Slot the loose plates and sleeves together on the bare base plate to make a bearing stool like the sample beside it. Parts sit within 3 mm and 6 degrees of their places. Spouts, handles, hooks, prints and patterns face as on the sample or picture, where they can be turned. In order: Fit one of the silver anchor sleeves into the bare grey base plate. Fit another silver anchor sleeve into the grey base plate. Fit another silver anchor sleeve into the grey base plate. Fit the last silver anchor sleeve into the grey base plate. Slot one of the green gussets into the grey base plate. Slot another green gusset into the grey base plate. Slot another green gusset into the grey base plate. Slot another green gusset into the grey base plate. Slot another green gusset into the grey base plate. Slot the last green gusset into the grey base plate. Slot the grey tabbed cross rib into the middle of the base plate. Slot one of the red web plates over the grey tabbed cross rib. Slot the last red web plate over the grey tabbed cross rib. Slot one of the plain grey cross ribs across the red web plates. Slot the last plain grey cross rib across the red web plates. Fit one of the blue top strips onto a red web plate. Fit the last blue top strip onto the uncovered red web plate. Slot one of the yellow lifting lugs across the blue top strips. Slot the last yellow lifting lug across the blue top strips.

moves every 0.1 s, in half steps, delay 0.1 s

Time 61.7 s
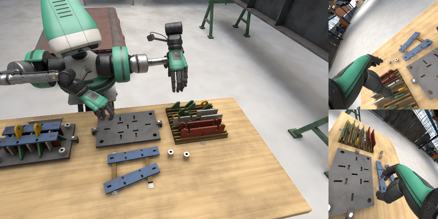C543 R440659401505600500593495464042t515518624i523576625m506576626r490540566l479539559e331615402 L516629429500600501482499598096t515512623i521394624m504394625r487393622l472396602e524643508

R435522401500530502500e449514511
R435524401500530502500e455518509
R435524401500530502500e461520507
R435522401500530502500e467516508
R435522401502530502500e474516506
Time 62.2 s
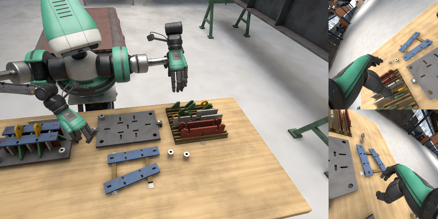C543 R424665376504600499581496441042t515518624i523576625m506576626r490540566l479539559e318619404 L516629429500600501482499598096t515512623i521394624m504394625r487393622l472396602e524643508

R435522401502530502500e480514505
R437522401500530502500
R435522401500530502500
R435524403500532502500
R435522401500532502500
